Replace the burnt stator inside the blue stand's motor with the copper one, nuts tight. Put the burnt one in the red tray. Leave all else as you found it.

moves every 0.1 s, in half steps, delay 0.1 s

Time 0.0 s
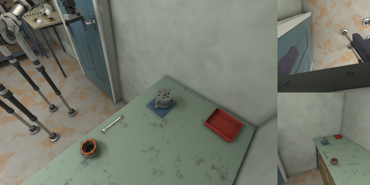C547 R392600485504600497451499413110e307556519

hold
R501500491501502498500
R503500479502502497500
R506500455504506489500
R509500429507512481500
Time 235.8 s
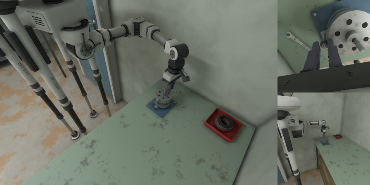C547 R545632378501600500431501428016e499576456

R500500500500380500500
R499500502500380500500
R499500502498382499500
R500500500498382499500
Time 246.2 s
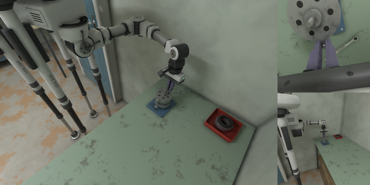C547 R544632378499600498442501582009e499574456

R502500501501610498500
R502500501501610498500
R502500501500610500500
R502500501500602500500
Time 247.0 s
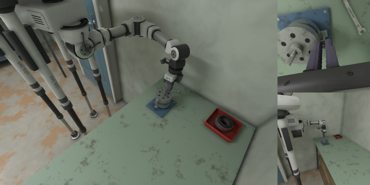C547 R544632378498600500565501576009e499575455

R500500500500500500500
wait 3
R503500499500498500507
R503500499500488500500
R503500499498446499500
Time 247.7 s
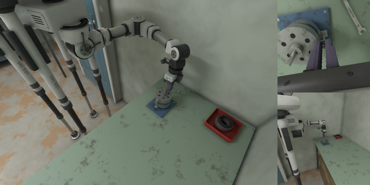C547 R544632378498600500564501577009e499575455

R503500499498404499500
R503500499500384500500
R500500500500380500500
R498500499498382499500
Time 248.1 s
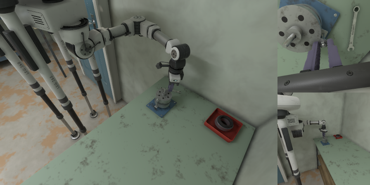C547 R545632378499600499499501600016e499574456

R500500500498382499500
R500500500498380499500e500502500
R500500500498380499500
R500500500498382499500
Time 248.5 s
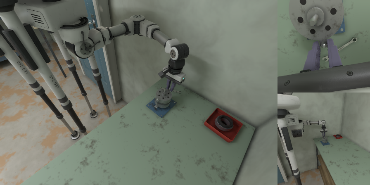C547 R545632378500600499421501561016e499573456

R500502500499382502500
R502502501499380502500
R502500501498380499500
R500500500498380499500
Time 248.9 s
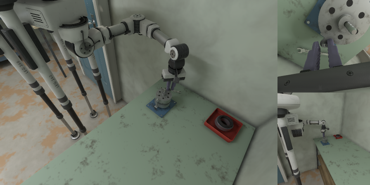C547 R545632378501600499403501476016e499572456

R500500500500382500500
R500500500500382500500
R500500500498380499500
R500500500498380499500
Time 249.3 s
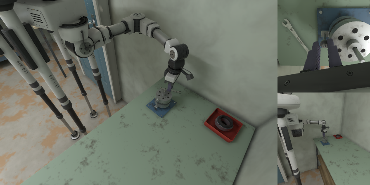C547 R545632378501600500468501405016e499570456

R500500500498382499500
R500500500500382500500
R500500500500380500500
R500500500498380499500
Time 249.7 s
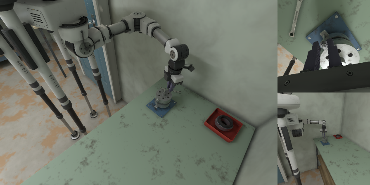C547 R545632378500600502554501416016e499568455

R500500500498382499500
R499500502500382500500
R500500500500388500500
R500500500498430499500
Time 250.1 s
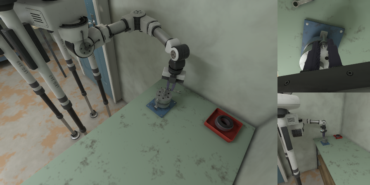C547 R545632379499600502598501478016e499567455

R500500500498476499500
hold
hold
R500500500500502500490
R500500500500510500500
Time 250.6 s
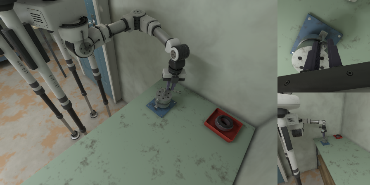C547 R545632379500600501600500499016e499566455

R500500500502548501500
R500500500502588501500
R503500499502608501500
R503500499500612500500
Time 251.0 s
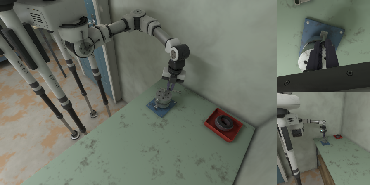C547 R545632379499600501594501465009e499567455

R501500498500612500500e499512502
R500500500503612499500
R500500500503612499500
R500500500502612501500
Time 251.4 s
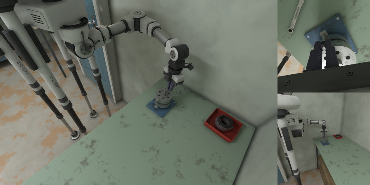C547 R545632378501600501536501407009e499568455

R500502500502612501500
R500502500503612499500
R501502503503610499500
R501502503503612499500e498512503
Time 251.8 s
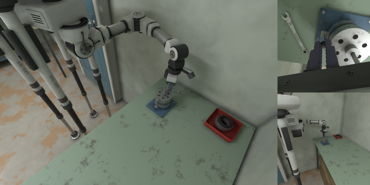C547 R545632378501600500454500411009e499569456

R501502503503612499500
R501502503503612499500
R501502503503612499500
R501502503503610499500
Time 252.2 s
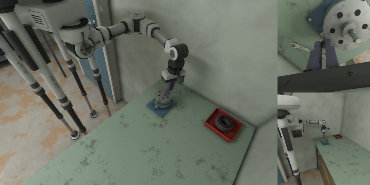C547 R545632378501600499403501475009e498571456

R502502504503610499500
R502502504503612499500
R502502504503612499500
R503502502502610501500
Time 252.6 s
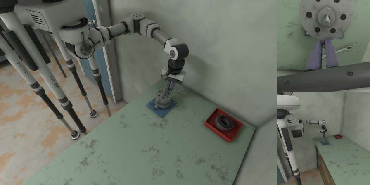C547 R544632378500600498423501564009e499572456

R503502502502610501500
R503502502501612498500
R503502502501612498500
R503502502501612498500
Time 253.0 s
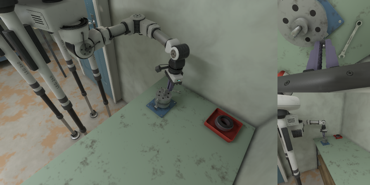C547 R544632378498600499486501599009e499572456

R504502500501612498500e504510498
R504502500501604498500
R504502500500564500500
R503502499500524500500
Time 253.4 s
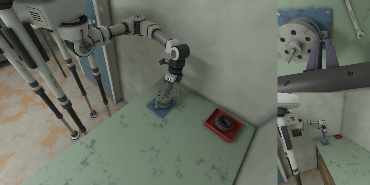C547 R544632378498600500563501578009e499573456

hold
R503502499
R500500500500500500500
hold
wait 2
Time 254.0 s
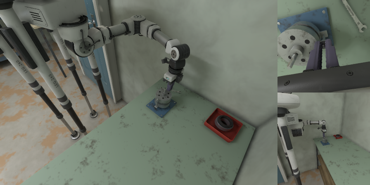C547 R544632378498600500570501571009e499573455

R500500500500500500523
hold
hold
hold
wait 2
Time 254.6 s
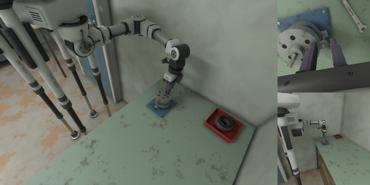C547 R544632378498600500570501571032e499573455

hold
R503490499
R503476499501496498500
R505464503501472498500
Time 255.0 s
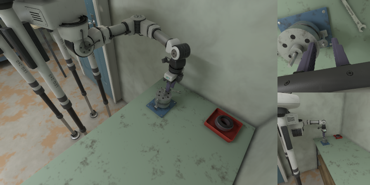C547 R545631378498600500570501571032e499573455

R508460507498440499500
R512474514498418499500
R519494523500410500500
R521512524499406502500
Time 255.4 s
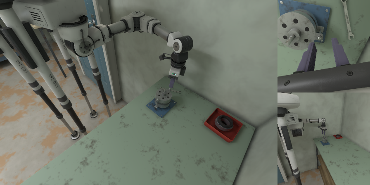C547 R547624381499600500530501596032e499569456

R520520521498404499500
R517522519498404499500
R515522518500404500500
R514522515500404500500
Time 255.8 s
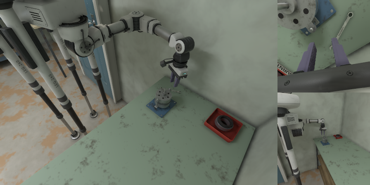C547 R551629386499600499451501587032e497569458

R514524515498404499500
R511524516498404499500
R512524514498404499500e498514503
R512524514500404500500e499516502
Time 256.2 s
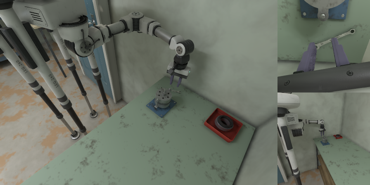C547 R554633389500600498409501541032e496570459

R512526514500404500500
R512526514500404500500
R512524514498404499500
R511528513499404497500
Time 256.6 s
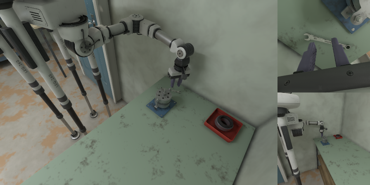C547 R557640392501600499408500461032e496574459

R512532514500404500500
R512534514500408500500
R511536516498414499500
R509530512499434497500
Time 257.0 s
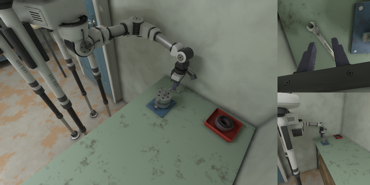C547 R560647395501600500454500411032e496577459

R507522509501458498500
R503512502500478500500
hold
R500500500
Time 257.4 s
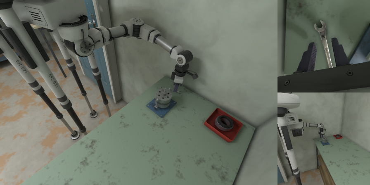C547 R561650396501600500474501403032e496579459

hold
hold
R500504500e500510500
R497508501499502502500
R497510501
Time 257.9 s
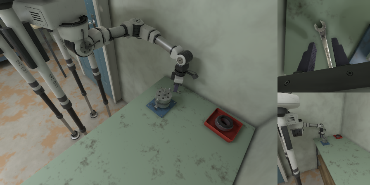C547 R561651396502600500473501404032e496580459

R497510501501502503500
R498512499
R500510500
R500508500
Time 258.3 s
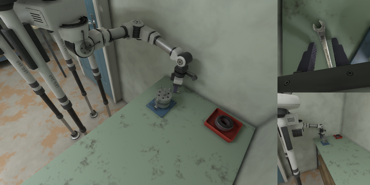C547 R560653396500600500472500404032e497582458

R500508500
R500510500
R500510500
R500508500
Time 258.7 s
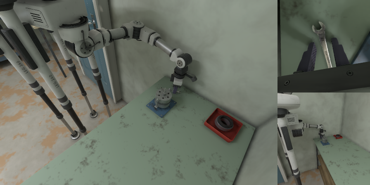C547 R560655396500600500472500404032e497582458

R500508500
R500500500
hold
hold
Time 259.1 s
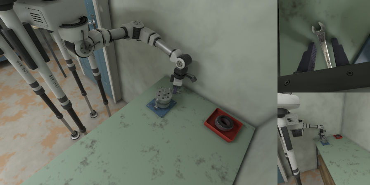C547 R560656396500600500472500404032e497583458

hold
hold
hold
R500500500500500500468
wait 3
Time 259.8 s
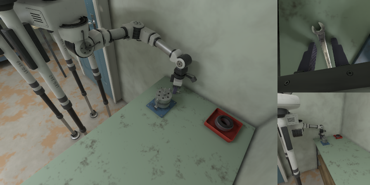C547 R560656396500600500472500404023e497583458

hold
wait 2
R500492500
R499480502500502500500
R488468509500508500500
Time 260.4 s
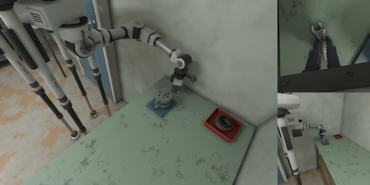C547 R560655396500600500472500404012e497582458

R472460512500518500500
R455448506500534500500
R438436496500550500500
R430430482499558502500
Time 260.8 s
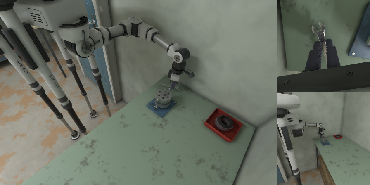C547 R554646398500600500458500409012e493577463

R430432473499560502500
R440446464499552502500
R452462460501538503500
R473486468501522503500
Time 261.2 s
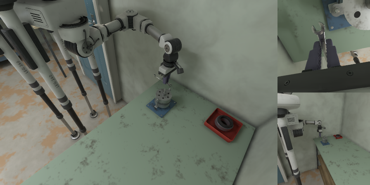C547 R540632393501600499425500434012e488569467

R491504481500510500500
R501508491
hold
hold
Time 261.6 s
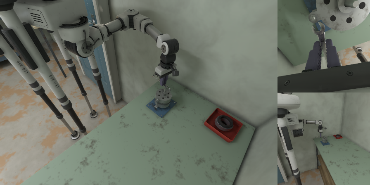C547 R536631388500600500418500443012e490568465

R500500500
hold
R501502498
R502502497
R503500495
R506500494
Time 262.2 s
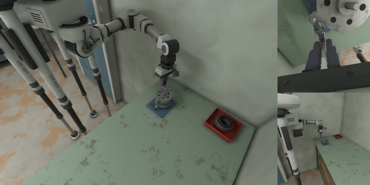C547 R537632387500600500418500443012e490569464

R509500493
R509500493
R509500493
R506500494
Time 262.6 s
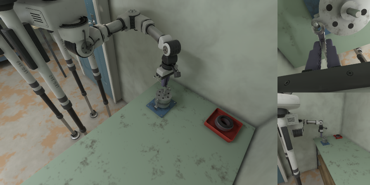C547 R538632386500600500418500443012e492569463

R505500496
hold
hold
hold
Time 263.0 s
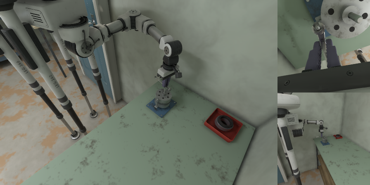C547 R539632385500600500418500443012e493569462

R502500501500510500500
R505500503500520500500e500510500
R507500504500528500500
R509500505502534501500
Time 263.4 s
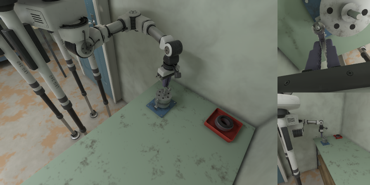C547 R540632386500600500413500451012e492569462

R510500506502538501500
R513500505500538500500
R513502505500540500500
R514500504500540500500
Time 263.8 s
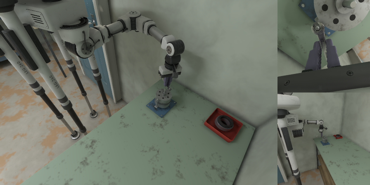C547 R542632387500600500403500476012e493570462

R514500504501538498500
R515500502501538498500
R516500500501540498500
R516500500501540498500
